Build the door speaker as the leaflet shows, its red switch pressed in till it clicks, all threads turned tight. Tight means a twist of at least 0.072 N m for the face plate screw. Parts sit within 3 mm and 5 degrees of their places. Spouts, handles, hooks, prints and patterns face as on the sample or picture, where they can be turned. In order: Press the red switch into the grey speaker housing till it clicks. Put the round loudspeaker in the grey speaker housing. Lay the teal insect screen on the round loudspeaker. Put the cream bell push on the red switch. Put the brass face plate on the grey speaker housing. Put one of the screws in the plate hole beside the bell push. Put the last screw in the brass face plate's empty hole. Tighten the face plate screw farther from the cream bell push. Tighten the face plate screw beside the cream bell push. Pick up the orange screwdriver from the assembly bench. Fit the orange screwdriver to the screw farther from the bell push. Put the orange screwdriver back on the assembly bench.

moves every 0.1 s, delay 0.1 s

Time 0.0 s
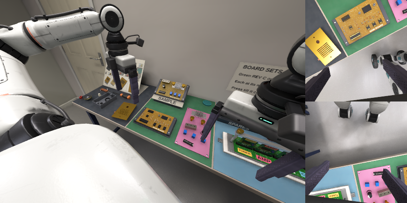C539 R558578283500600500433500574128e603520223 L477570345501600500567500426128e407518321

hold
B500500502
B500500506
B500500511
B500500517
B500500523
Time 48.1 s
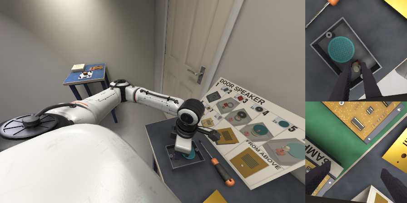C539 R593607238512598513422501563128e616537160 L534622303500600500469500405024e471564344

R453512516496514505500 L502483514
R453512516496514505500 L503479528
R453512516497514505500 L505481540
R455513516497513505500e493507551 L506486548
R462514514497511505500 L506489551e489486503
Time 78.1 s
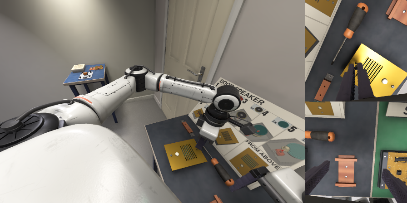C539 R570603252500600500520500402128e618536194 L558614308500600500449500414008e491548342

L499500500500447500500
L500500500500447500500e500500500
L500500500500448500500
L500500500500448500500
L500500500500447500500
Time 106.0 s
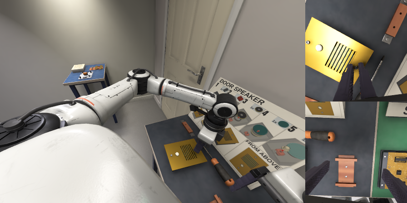C539 R570603252500600500520500402128e618536194 L558622308496600499565503576013e492551341

L500500500500502500495
L500500500500506500500
L500500500499524500500
L500500500499544499500
L500500500498554499497e501495500
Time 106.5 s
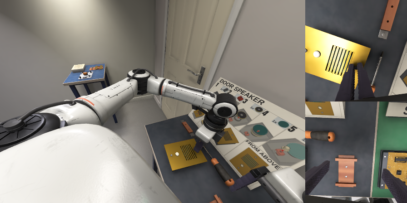C539 R570603252500600500520500402128e618536194 L558622308496600499577503564008e492551341

L500500500498555500500
L500500500498555500500
L500500500498556499500
L500500500498556499500
L500500500498555500500e501496500
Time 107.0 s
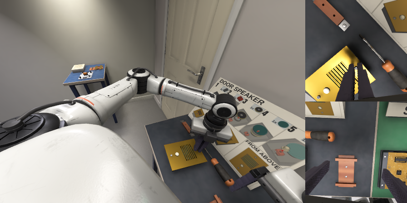C539 R570603252500600500520500402128e618536194 L558622308497600499594503467008e492550341

L500500500498555500500
L500500500498555500500
L500500500498555500500
L500500500498555500500e501495500
L500500500498556499500
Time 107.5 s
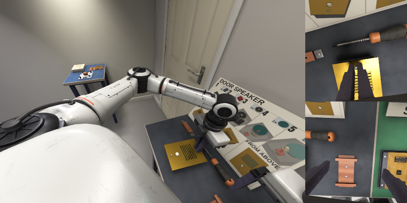C539 R570603252500600500520500402128e618536194 L558622308496600500509500400008e493549341

L500500500498556499500
L500500500498555500500
L500500500498555500500
L500500500497555500500e500498500
L500500500497555500500
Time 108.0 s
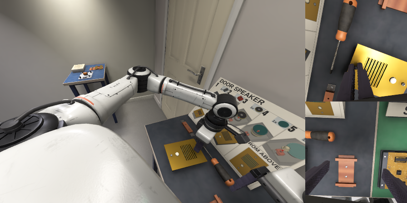C539 R570603252500600500520500402128e618536194 L558622308497600500418497442008e493548341

L500500500498556499500
L500500500498556499500e501496500
L500500500498555499500
L500500500498555499500
L500500500498555500500
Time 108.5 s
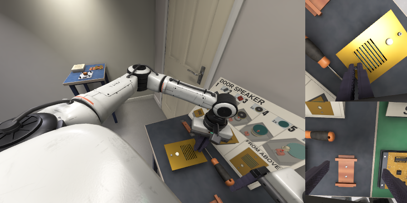C539 R570603252500600500520500402128e618536194 L558622308497600499409497541008e493547341

L500500500498555500500
L500500500498555499500e500498500
L500500500497556499500
L500500500497556499500
L500500500498551500500e500499500
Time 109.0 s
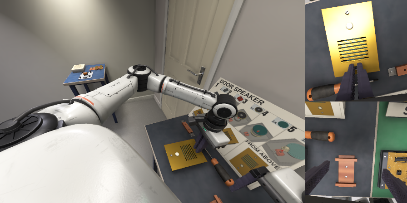C539 R570604252500600500520500402128e618536194 L558622308497600499490500600007e493547341

L500500500499532500500
hold
hold
L500500500500500500500
L500500500500500500506
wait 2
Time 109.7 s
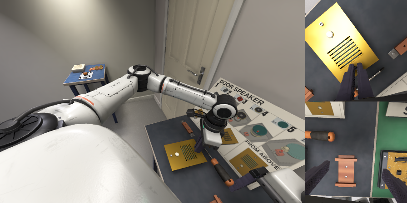C539 R570604252500600500520500402128e618536194 L558622308496600500529501596007e493547341

hold
hold
hold
L500500500500499500500
L500499500500492498500
L500499500501483496500
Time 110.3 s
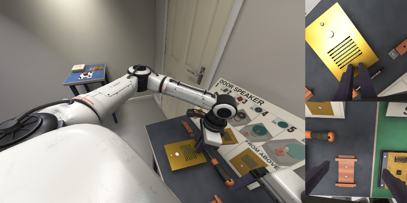C539 R570604252500600500520500402128e618536194 L558622308497600500526501596013e493547341

L500499500501469497500
L500499500500456499500e498499501
L500500500500450500500
L500500500500449501500
L500500500500448501500
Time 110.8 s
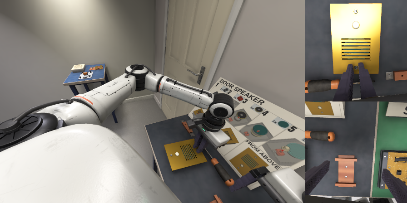C539 R570603252500600500520500402128e618536194 L558622308500600500457500590013e490547342

L500500500500448500500e500500500
L500500500501449500500
L500500500501449500500
L500500500500449500500e500500500
L500500500500449500500
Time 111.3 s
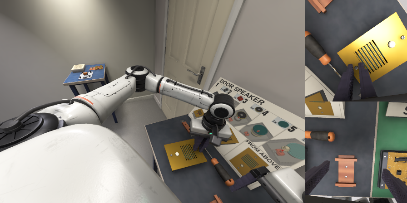C539 R570603252500600500520500402128e618536194 L558622308500600500401500515013e491548342

L500500500500449500500
L500500500500448500500
L500500500500448500500
L500500500500449501500e500500500
L500500500500449501500
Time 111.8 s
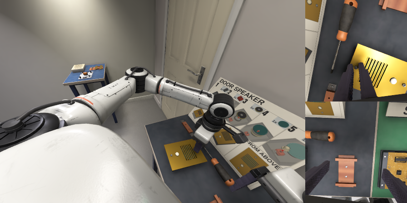C539 R570603252500600500520500402128e618536194 L558621308500600500432500427013e490549342

L500500500500449500500
L500501500500449500500
L500500500500449500500e500500500
L500500500500449500500
L500500500500448500500
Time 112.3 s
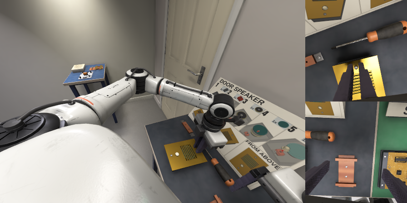C539 R570603252500600500520500402128e618536194 L558622308500600500521500402013e491550341

L500500500500448500500
L500500500500449500500e500500500
L500500500500449500500
L500500500500449500500
L500500500500449501500
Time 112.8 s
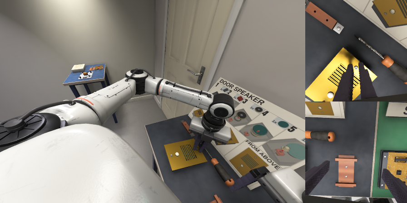C539 R570603252500600500520500402128e618536194 L558622308500600500592500462013e490551342

L500500500500451500500
L499501503500462500500
L498502505500476500500
L499501504500488500500
Le499497501
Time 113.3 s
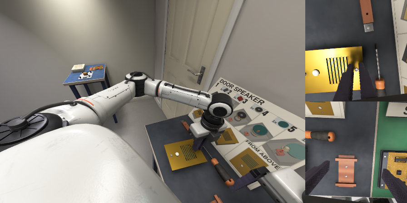C539 R570603252500600500520500402128e618536194 L558622310500600500596500529013e490554341

hold
hold
L500501500500500500487
hold
hold
hold
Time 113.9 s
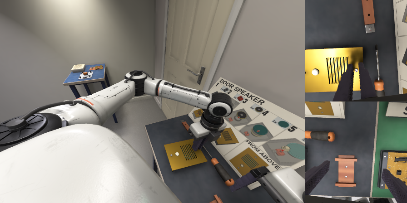C539 R570603252500600500520500402128e618536194 L558622310500600500595500530009e489553342

hold
hold
L500501500500502500500
L500504500500509500500
L501506501500516500500
L501507501500523500500
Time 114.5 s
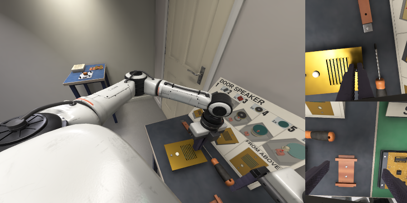C539 R570603252500600500520500402128e618536194 L558622310500600500598500522007e489553342

L501507500500529500500
L502507500500531501500
L502507500500532501500e503498499
L502507500500532500500e501497500
L501507500500531500500
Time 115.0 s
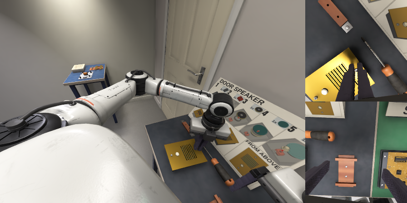C539 R570603252500600500520500402128e618536194 L559622310500600500595500468007e490552342

L501507499500531500500
L501507499500532500500
L501507499500532500500
L501507499500532500500
L501507499500532500500
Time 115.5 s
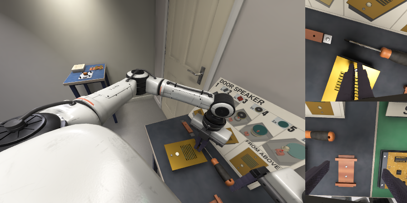C539 R570603252500600500520500402128e618536194 L559622310500600500561500421007e491551341

L501507499500531500500e503497499
L501507499500531500500e501497500
L501507498500532500500
L500507498500532500500
L500507498500532500500
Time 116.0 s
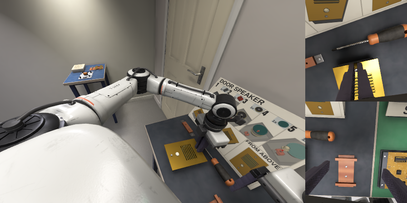C539 R570603252500600500520500402128e618536194 L560622309500600500507500400007e492550341

L500507498500532500500
L500507498500531500500
L500507499499526500500
L499506499499522500500
L499506499500520499500
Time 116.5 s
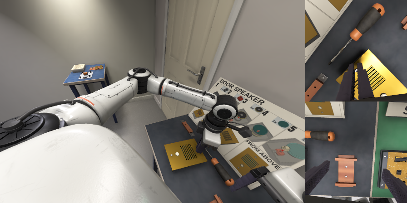C539 R570603252500600500520500402128e618536194 L560622308499600500456500410008e493550341

L499506499500519499500e498498501
L499506499500519500500
L499506499500518501500
L499506500499512501500
hold
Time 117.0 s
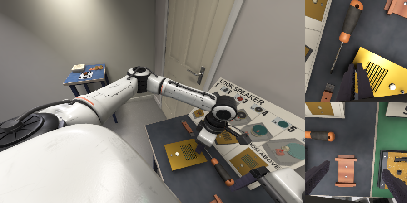C539 R570603252500600500520500402128e618536194 L559622307500600501429500429007e493549341

L499506500500501500500
hold
hold
L499503500500500500510
L499500500500500500506
hold
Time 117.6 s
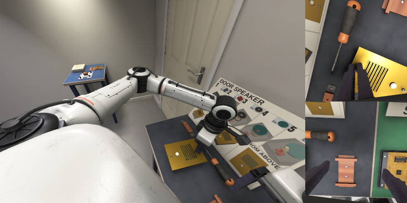C539 R570603252500600500520500402128e618536194 L559622307500600500428500431007e492549341

hold
L500500500
L501499501
L500495501500499500500
L499492499500498500500
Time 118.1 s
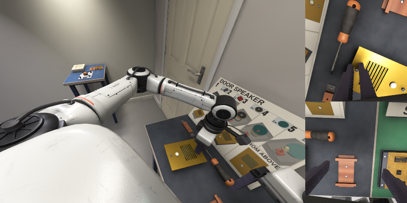C539 R570603252500600500520500402128e618536194 L559622307500600500428500431013e492549341

L493491498500493500500
L486492498500488500500
L479495497500485500500
L475498496500484500500
L473500495500483500500
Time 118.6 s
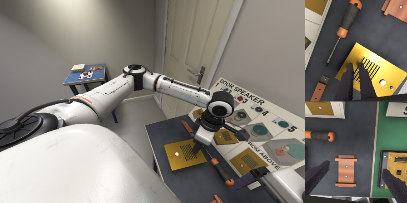C539 R570603252500600500520500402128e618536194 L553618306500600500440500420013e488547343

L473501495500483500500
L474501495499483501500
L474501495499482501500e482498504
L474501495500482501500
L474500496500483500500
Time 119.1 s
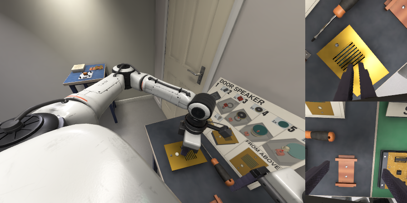C539 R570603252500600500520500402128e618536194 L539618304500600500469500405013e477547346

L475501496500485500500
L479502496500486501500
L487504498500490501500
L494505499500491501500
L498503500499477500500
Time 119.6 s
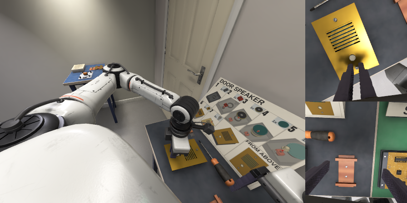C539 R570603252500600500520500402128e618536194 L528619302500600500495500400013e468548347

L500501500500461500500
L500500500500454500500e500500500
L500500499500453500500
L500500500500452500500
L500501500500452500500
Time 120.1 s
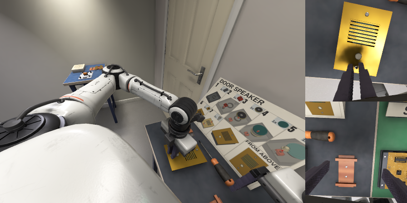C539 R570603252500600500520500402128e618536194 L527620302500600500559500420013e467549347

L501500500500452500500
L500500500500452500500e500500500
L500500500500452500500
L500500500500452500500
L500500500500452500500
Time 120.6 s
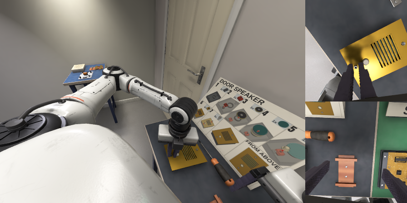C539 R570603252500600500520500402128e618536194 L527620302500600500600500497013e467551347

L500500500500455500500
L500500500500472500500
L500500500500490500500
hold
hold
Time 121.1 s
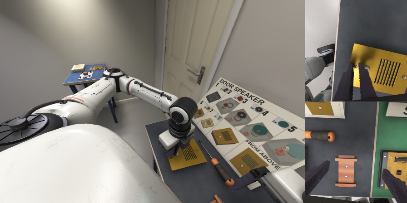C539 R570603252500600500520500402128e618536194 L527620302500600500583500555013e467553347

L499501500500504500500
L499502500500506500500
L499504499500506500500
L499505499500505500500
L500504500500504500500
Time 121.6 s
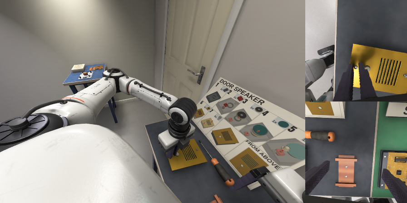C539 R570603252500600500520500402128e618536194 L527620302500600500586500551013e466553347

L500503500500503500500
L500501500500502500500
L500500500
hold
hold
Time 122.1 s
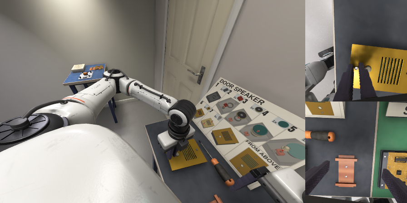C539 R570603252500600500520500402128e618536194 L526622302500600500589500546013e466553347

L500500500500500500494
hold
hold
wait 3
L500500500500512500497e500495501
L500500500500533500500
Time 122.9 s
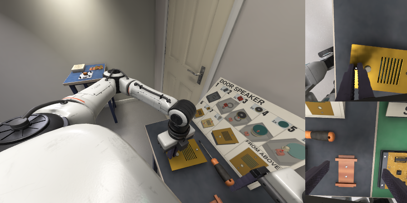C539 R570603252500600500520500402128e618536194 L526622302500600500589500546008e466553347

L500500500500548500500
L500500500500553500500
L500500500500554500500
L500500500500554500500e500494501
L500500500500553500500
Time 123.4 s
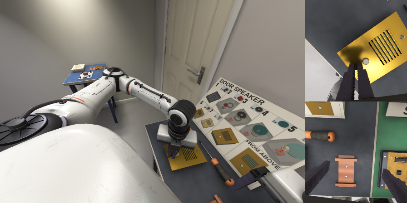C539 R570603252500600500520500402128e618536194 L526622302500600500594500465008e467552347

L500500500500553500500
L500500500500554500500
L500500500500554500500e501496500
L500500500500553500500
L500500500500553500500
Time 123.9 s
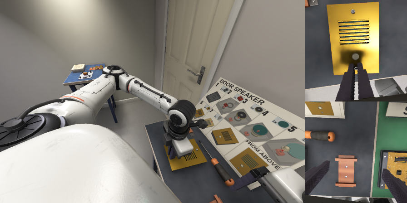C539 R570603252500600500520500402128e618536194 L526622302500600500530500405008e467549347

L500500500500553500500e501496500
L500500500500554501500
L500500500500554500500
L500500500500553500500e501496500
L500500500500553500500
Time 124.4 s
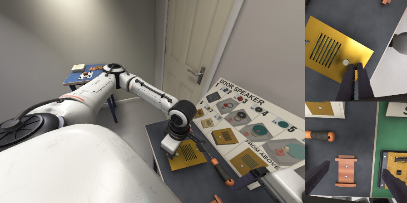C539 R570604252500600500520500402128e618536194 L526622302500600500428500431008e467548347

L500500500500553500500
L500500500500553500500e500494501
L500500500500554500500
L500500500500554500500
L500500500499553500500
